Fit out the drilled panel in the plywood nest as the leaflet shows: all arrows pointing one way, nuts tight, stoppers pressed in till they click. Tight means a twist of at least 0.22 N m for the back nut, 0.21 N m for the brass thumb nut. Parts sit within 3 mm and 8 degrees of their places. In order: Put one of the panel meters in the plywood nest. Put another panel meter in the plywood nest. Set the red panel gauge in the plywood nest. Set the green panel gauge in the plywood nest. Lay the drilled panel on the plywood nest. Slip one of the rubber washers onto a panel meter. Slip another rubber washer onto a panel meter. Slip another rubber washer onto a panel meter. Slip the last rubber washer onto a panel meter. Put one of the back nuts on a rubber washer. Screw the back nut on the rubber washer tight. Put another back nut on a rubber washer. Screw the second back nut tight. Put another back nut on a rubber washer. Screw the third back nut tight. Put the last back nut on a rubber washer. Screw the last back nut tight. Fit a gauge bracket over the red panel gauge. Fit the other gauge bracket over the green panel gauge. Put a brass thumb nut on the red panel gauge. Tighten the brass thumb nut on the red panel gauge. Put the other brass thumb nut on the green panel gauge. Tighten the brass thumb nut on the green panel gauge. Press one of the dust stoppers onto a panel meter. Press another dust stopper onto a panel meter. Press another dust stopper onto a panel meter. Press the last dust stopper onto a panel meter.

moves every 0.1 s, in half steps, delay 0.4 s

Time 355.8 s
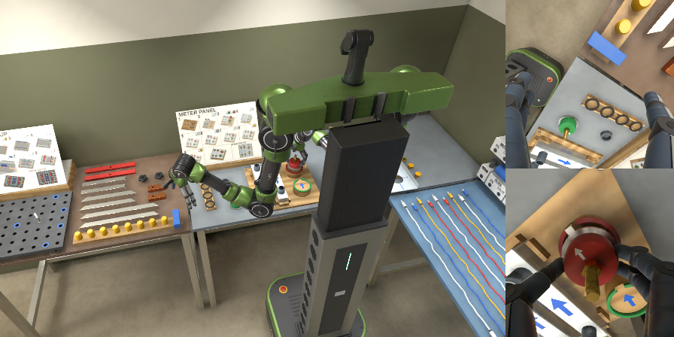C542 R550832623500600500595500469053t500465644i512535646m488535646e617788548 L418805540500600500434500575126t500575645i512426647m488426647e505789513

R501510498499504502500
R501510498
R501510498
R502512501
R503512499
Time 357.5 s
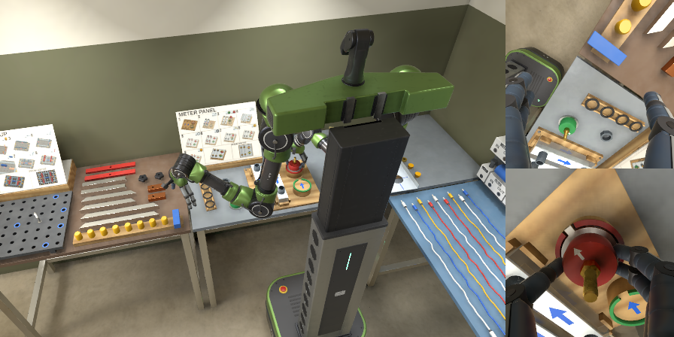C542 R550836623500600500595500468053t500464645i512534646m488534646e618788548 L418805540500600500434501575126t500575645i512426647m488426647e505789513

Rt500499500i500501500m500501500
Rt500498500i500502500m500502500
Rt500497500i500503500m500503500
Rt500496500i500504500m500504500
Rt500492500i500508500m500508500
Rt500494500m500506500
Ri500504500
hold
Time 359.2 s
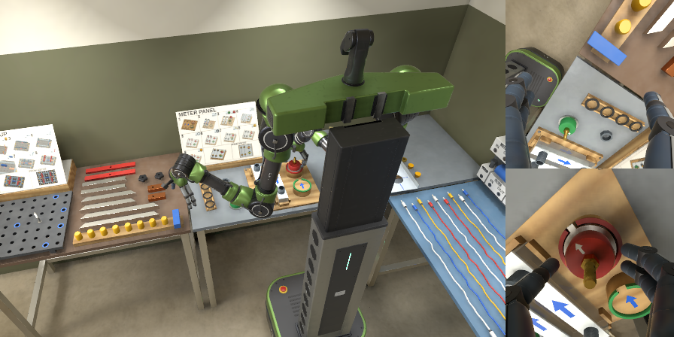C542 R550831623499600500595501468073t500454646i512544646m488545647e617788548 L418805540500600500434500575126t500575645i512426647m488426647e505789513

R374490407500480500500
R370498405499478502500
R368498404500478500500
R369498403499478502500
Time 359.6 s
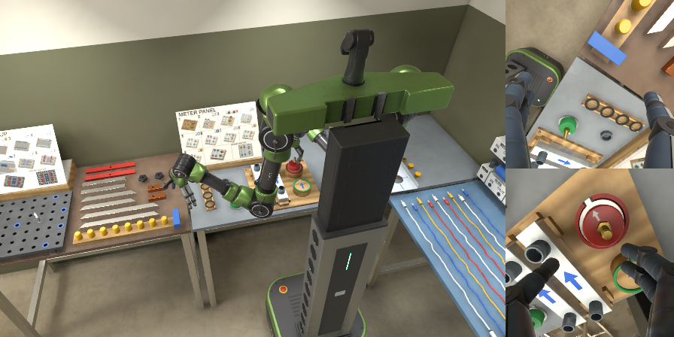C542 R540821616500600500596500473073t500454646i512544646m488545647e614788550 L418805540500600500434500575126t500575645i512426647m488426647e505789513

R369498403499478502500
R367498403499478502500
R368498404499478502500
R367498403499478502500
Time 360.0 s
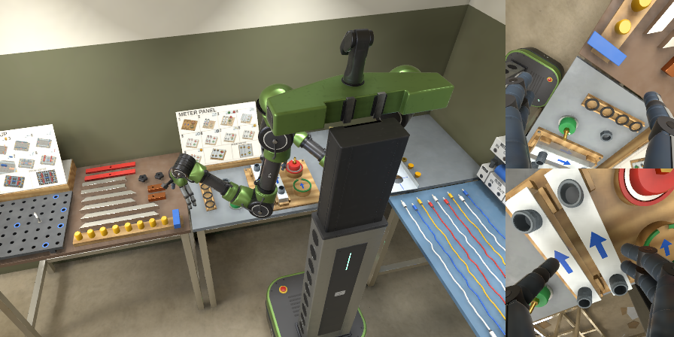C542 R522821604500600500599500483073t500454646i512544646m488545647e607786551 L418805540500600500434500575126t500575645i512426647m488426647e505789513

R369498403499478502500
R374502407501480503500
R397524423501484503500
R427546443501488503500
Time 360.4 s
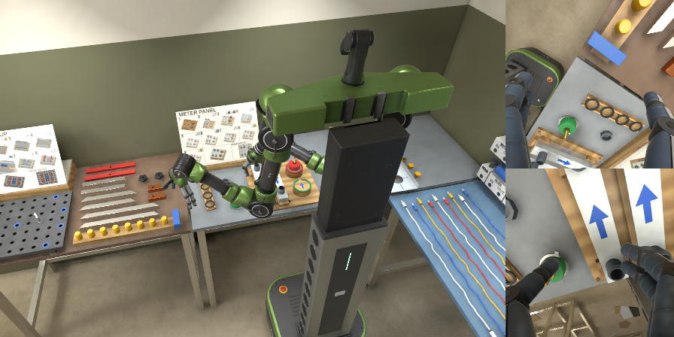C542 R498821587501600500600499496073t500454646i512544646m488545647e594783551 L418805540500600500434500575126t500575645i512426647m488426647e505789513

R459556467
R483550485
R498532496
R503516499
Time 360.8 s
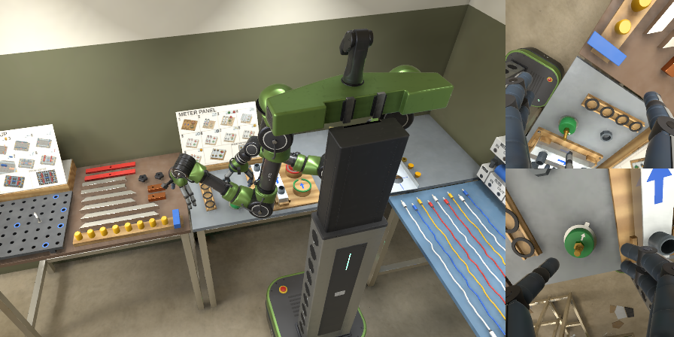C542 R478823573501600500600499507073t500454646i512544646m488545647e580776550 L418805540500600500434500575126t500575645i512426647m488426647e505789513

R503506499
R503502499500500500500
hold
hold
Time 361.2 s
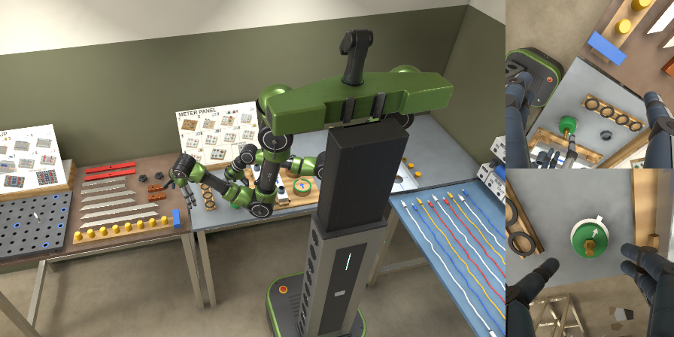C542 R474830570500600500600500509073t500454646i512544646m488545647e576774550 L418805540500600500434500575126t500575645i512426647m488426647e505789513

R503506499
R503518499
R501536498
R501556498
R501566498
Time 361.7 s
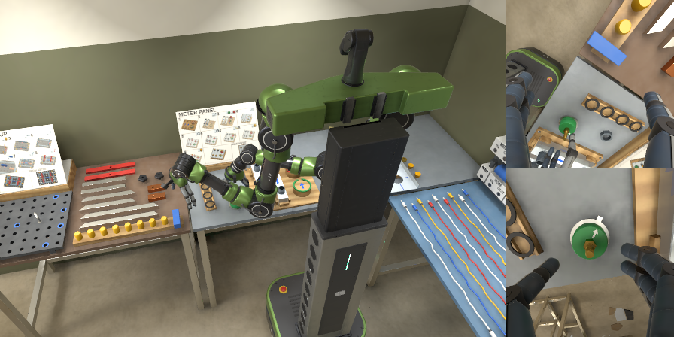C542 R474831570500600500600500509073t500454646i512544646m488545647e576774550 L418805540500600500434500575126t500575645i512426647m488426647e505789513

R503570499
R503560499
R503546499
R503528499
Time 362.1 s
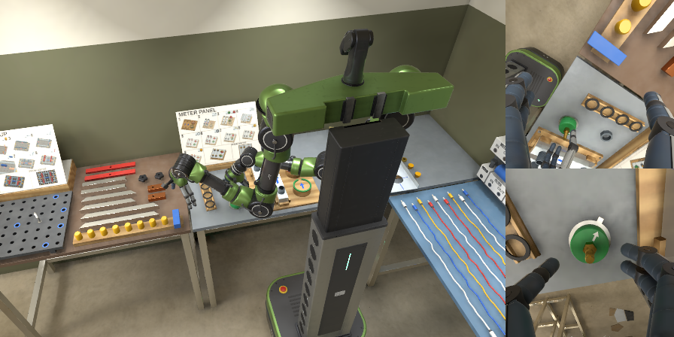C542 R474836570500600500600500509073t500454646i512544646m488545647e575774550 L418805540500600500434500575126t500575645i512426647m488426647e505789513

R503514499
hold
hold
hold
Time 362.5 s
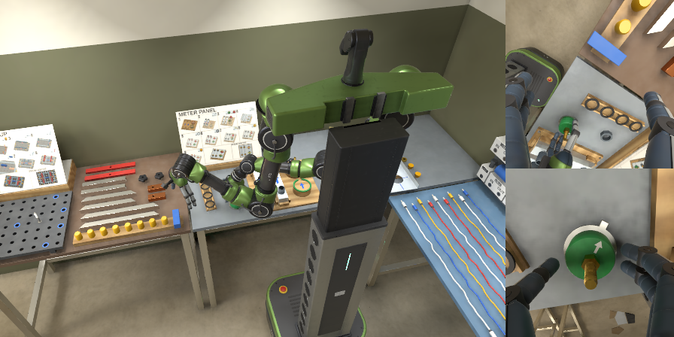C542 R474846570500600500600500509073t500454646i512544646m488545647e574773550 L418805540500600500434500575126t500575645i512426647m488426647e505789513

Rt500505500i500495501m500495500
Rt500512500i500488501m500488500
Rt500512500
Rt500505499i500496499m500496499
Rt500516496i500488497m500489497
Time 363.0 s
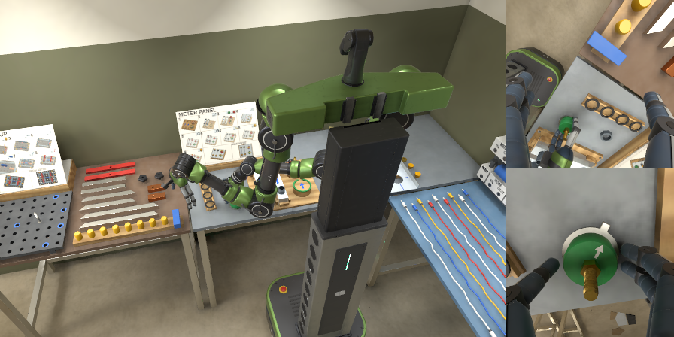C542 R474848570500600500600500509073t500454646i512544646m488545647e573772550 L418805540500600500434500575126t500575645i512426647m488426647e505789513

Rt500529491i500477494m500478495
R503494499t500534487i500472492m500473493
R503480499t500533488
R507462500500498500500i500470492m500471493
R520432502500496500500t500531489i500471492m500472493
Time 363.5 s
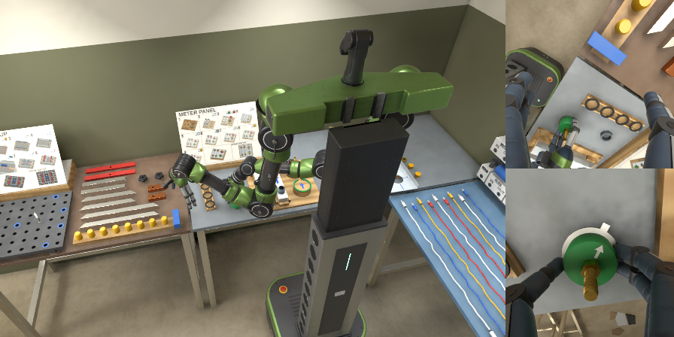C542 R474848570500600500600500509055t500464645i512536647m488536646e574772550 L418805540500600500434500575126t500575645i512426647m488426647e505789513

R540408507500490500500t500531490i500471493
R565390515500486500500t500530490i500472493m500473493
R592388521500480500500
R617400527498474499500t500529491m500474494
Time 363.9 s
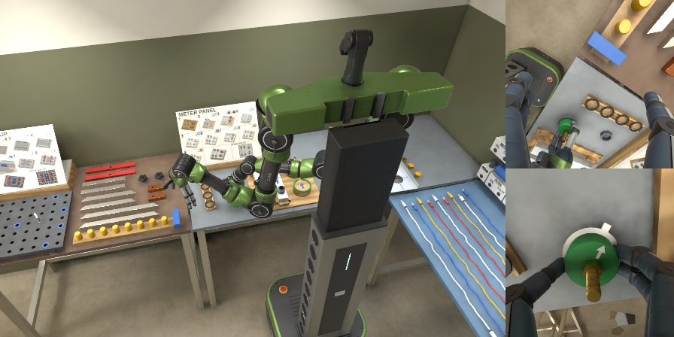C542 R474846570500600500600500509053t500466644i512536646m488536646e574773550 L418805540500600500434500575126t500575645i512426647m488426647e505789513

R633420530499470497500i500473493
R647448533499468497500
R655470533501466498500
R660488536498464499500
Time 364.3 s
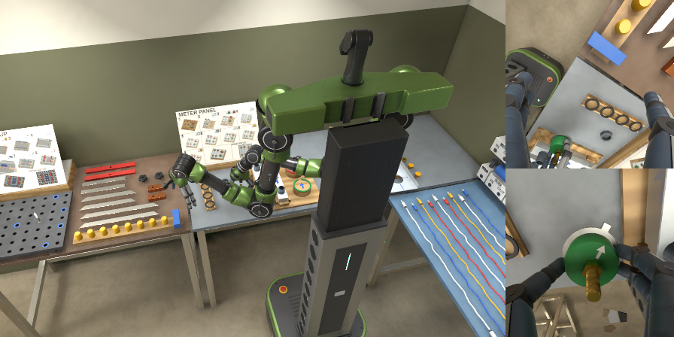C542 R482831572499600500599501515053t500466644i512536646m488536646e583778550 L418805540500600500434500575126t500575645i512426647m488426647e505789513

R661496534498464499500
R662500537498464499500
R660506536501464498500
R658518535501464498500
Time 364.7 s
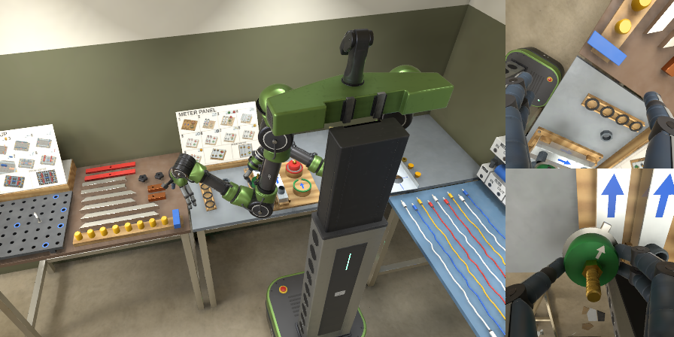C542 R504821578500600500595500531053t500466644i512536646m488536646e598784549 L418805540500600500434500575126t500575645i512426647m488426647e505789513

R652532533501466498500
R636544529499468497500
R616548524499474497500
R581546515498482499500
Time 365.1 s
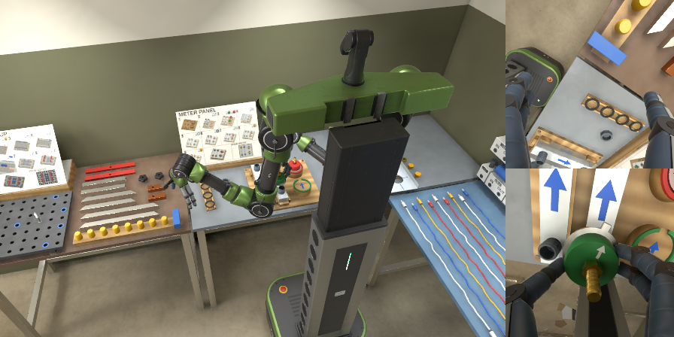C542 R529820584499600500587501549053t500466644i512536646m488536646e613788545 L418805540500600500434500575126t500575645i512426647m488426647e505789513

R549540510500490500500
R523526504500494500500
hold
hold
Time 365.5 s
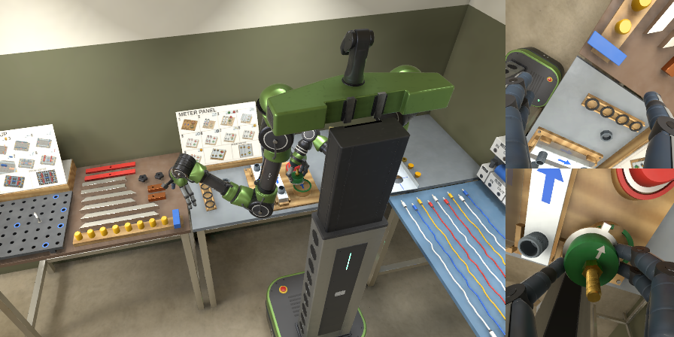C542 R551826589500600500577500564053t500466644i512536646m488536646e623789539 L418805540500600500434500575126t500575645i512426647m488426647e505789513

R504500498501500498500
hold
hold
hold
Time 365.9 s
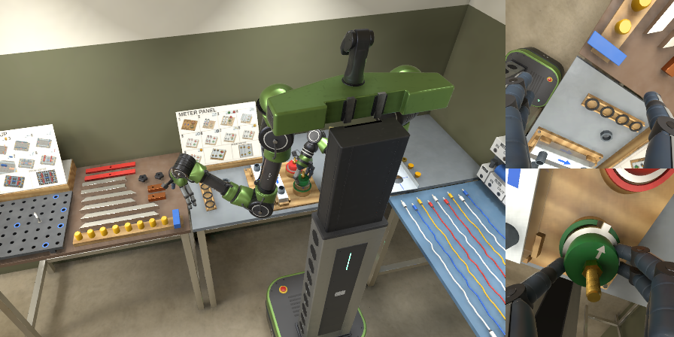C542 R557831590500600500574500567053t500466644i512536646m488536646e625789537 L418805540500600500434500575126t500575645i512426647m488426647e505789513

R501500498
R500506496500496500500
R500510496499494502500
R501512494
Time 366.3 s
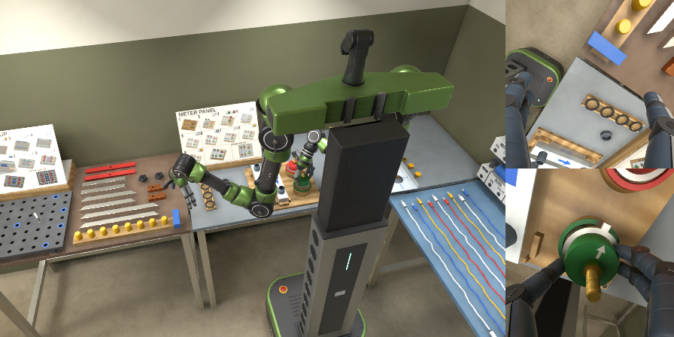C542 R557832590500600500574500567053t500466644i512536646m488536646e625789537 L418805540500600500434500575126t500575645i512426647m488426647e505789513

R502512497501496503500
R502512497
R502512497500498500500
R502512497
R501510498
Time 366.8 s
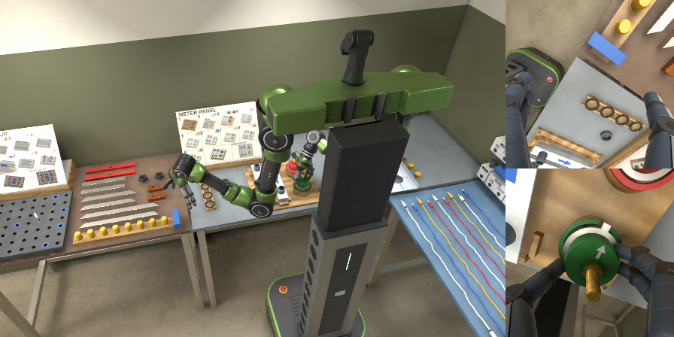C542 R557833590500600500572500569053t500466644i512536646m488536646e625789537 L418805540500600500434500575126t500575645i512426647m488426647e505789513

R503510499
R503508499
hold
R503498499
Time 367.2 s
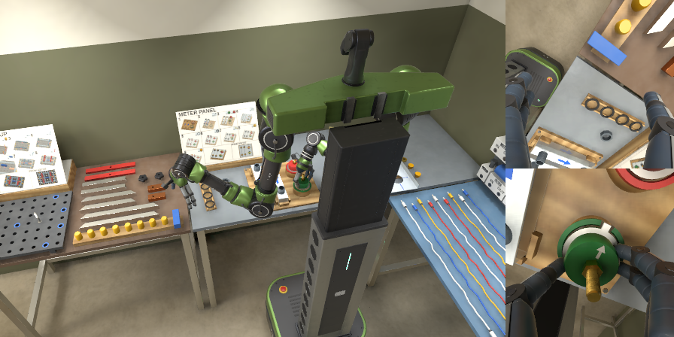C542 R557835589500600500572500570053t500466644i512536646m488536646e626789537 L418805540500600500434500575126t500575645i512426647m488426647e505789513

hold
hold
hold
hold
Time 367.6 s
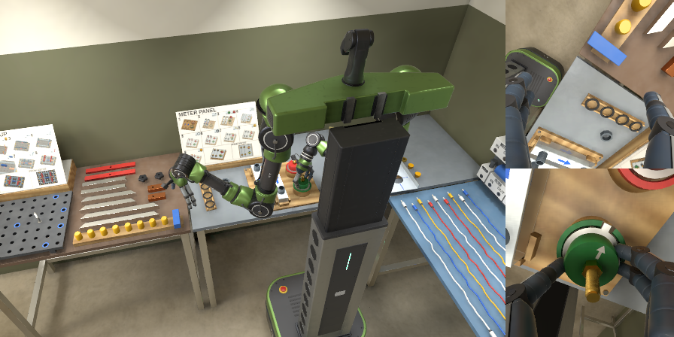C542 R557836589500600500572500570053t500466644i512536646m488536646e626789537 L418805540500600500434500575126t500575645i512426647m488426647e505788513

hold
Rt500515497i500486498m500487498 L517500515500506500500t500492500i500509500m500509500
Rt500499500i500499500m500499500 L533502535500516500500t500488500i500512500m500512500
R504488498t500499500i500501500m500501500 L563508567500530500500t500489500i500511500m500511500
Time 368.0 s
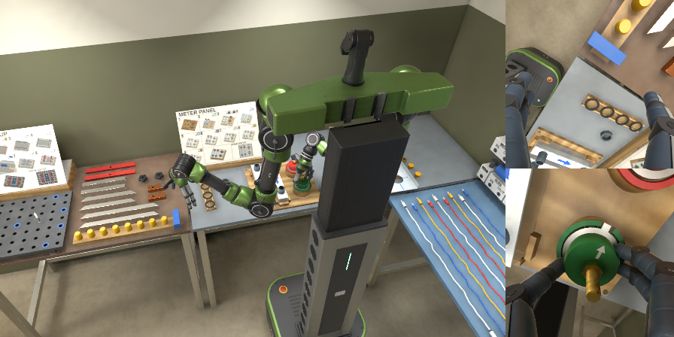C542 R557836590500600500572500570053t500466644i512536646m488536646e626789537 L418805540500600500434500575126t500575645i512426647m488426647e505789513

R502474501502500501500t500498500i500503500m500503500 L587510593500540500500t500489500i500511500m500511500
R503452515507498504500t500498500i500504500m500504500 L609514610500548500500t500489500i500511500m500511500
R506436538515496506500t500494500i500506500m500506500 L621514617502550501500t500489500i500511500m500511500
R509432575528494512500t500494500i500504500m500504500 L628514617503552499500t500489500i500511500m500511500
R513432608539490516500t500495501 L633514613503552499500t500489500i500511500m500511500
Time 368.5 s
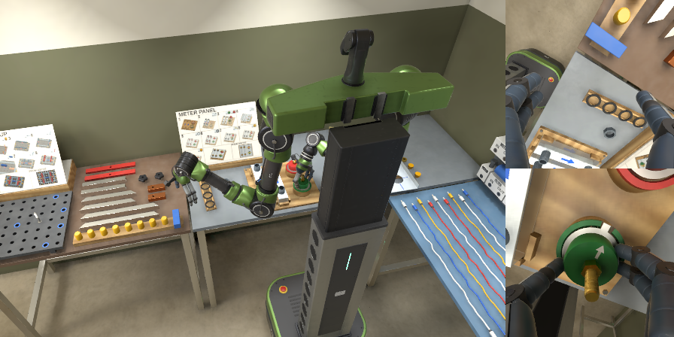C542 R557836590500600500572500570056t500463645i512537647m488537646e626789537 L422806545500600499439501579110t500564646i512438647m488438647e507789514

R522432633550488518500 L638514609501552498500t500489500i500511500m500511500
R532430644555486516500 L643514605501550498500t500489500i500511500m500511500
R544428646559484509500 L646514599501550498500t500489500i500512500m500512500
R557428645561482506500 L651514595503548499500t500488500i500512500m500512500
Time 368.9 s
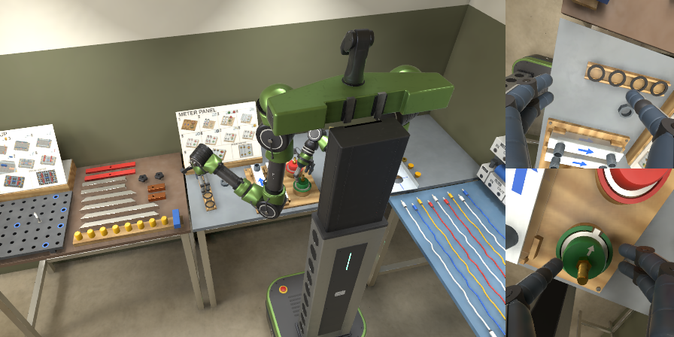C542 R557828595497600506570498571067t500458645i512542647m488542646e625789538 L439808563499600499462501592084t500551646i512451647m488451647e516789512

R571430639561480499500 L654514590503548499500t500488500i500512500m500512500
R587438632562476493500 L656514587503548499500t500491500
R606454624561472483500 L658514579501546498500t500490497i500508498m500508498
R622474613560466473500 L660514575501546498500t500496500i500504500m500504500
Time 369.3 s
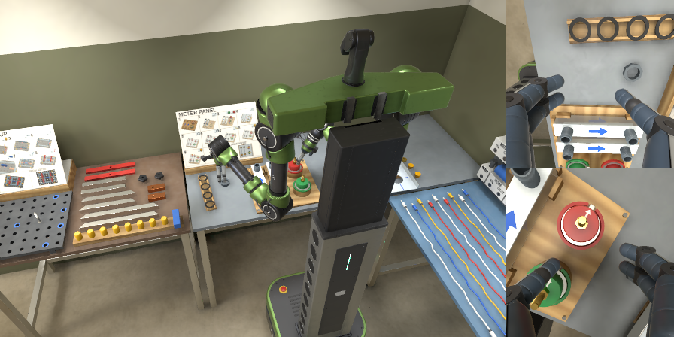C542 R561817617486593533566484573069t500456646i512543647m488543646e623789542 L461811580499600499489501599057t500538646i512464647m488464647e521789509

R638508593553458461500 L664514568502546497500t500491497i500507498m500507498
R648538568546450453500 L666514565502546497500t500482494i500514496m500514496
R651570540533444448500 L668512557502546497500t500497499i500503499m500503499
R647592514524438442500 L669512553501546498500t500507503i500496502m500496502
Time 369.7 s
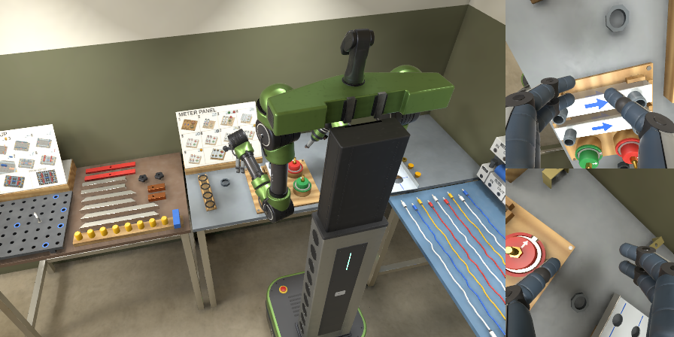C542 R573807640482578560556458571069t500456646i512543647m488543646e622789545 L485813594499600499515501599032t500525645i512476647m488476647e521789507

R645602494517430440500 L671512545501546498500
R646602481510424439500 L673512541501544498500
R653586476505416436500 L674514535501544498500
R661568474503412432500 L675514530501544498500
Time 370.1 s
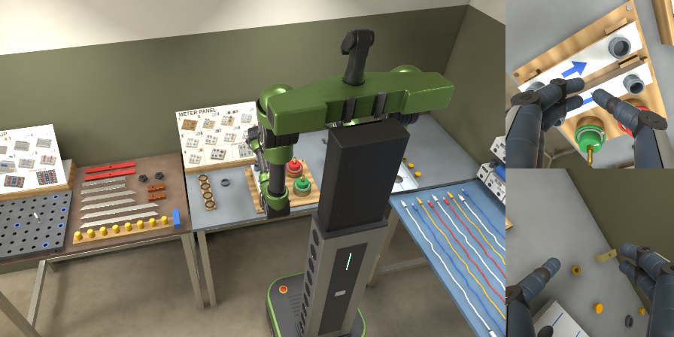C542 R595810654480564574526430567069t500456646i512543647m488543646e625789543 L511815605499600499539501592008t500511641i512486644m488486644e519789510

R669544476499410430500 L676514524502546497500
R674522477497412431500 L677512518500546496500
R677506471491418432500 L678512509499546497500
R675496463486424434500 L676512504499544497500
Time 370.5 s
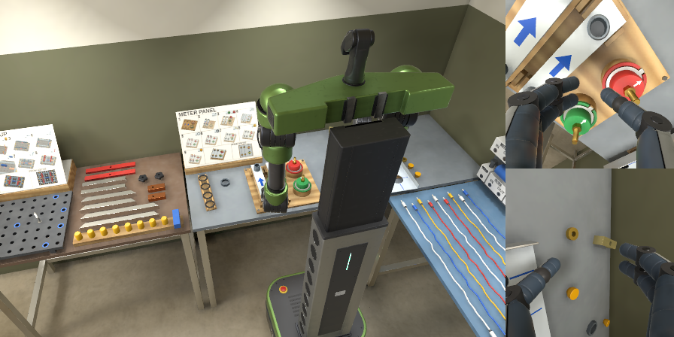C542 R618825653471565570475424561069t500456646i512543647m488543646e626789540 L538818612498600500561501580026t500522646i512479647m488479647e519789517

R672494452477430436500 L677512495501546498500
R666494442471434439500 L677512490501546498500
R660498429463438444500 L677512483501546498500
R650498421459444448500 L671514477499546497500
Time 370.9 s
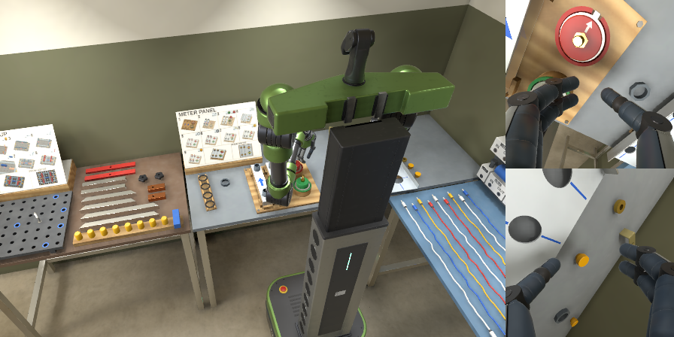C542 R645830650467577554426443536069t500456646i512543647m488543646e628789543 L566820616499600500578501562026t500522646i512479647m488479647e524788527

R635498419457450454500 L656516475499542497500
R616498424461458461500 L634522474499536497500
R588498438466468471500 L591528479501524498500
R561496452475478479500 L552534486502514497500
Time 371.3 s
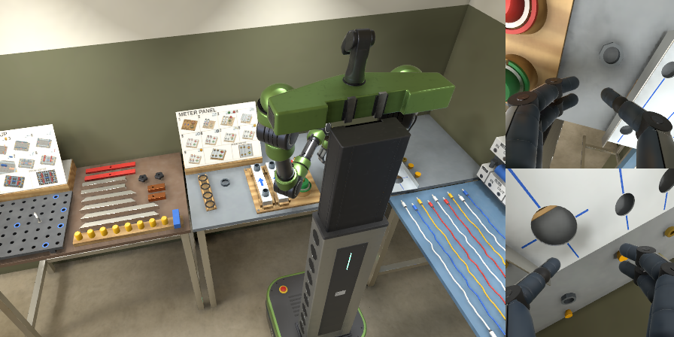C542 R672830641478592532404474508069t500456646i512543647m488543646e631789548 L594822615498600500591501541026t500522646i512479647m488479647e534785536

R533496471485488486500 L520526493
hold
hold
hold
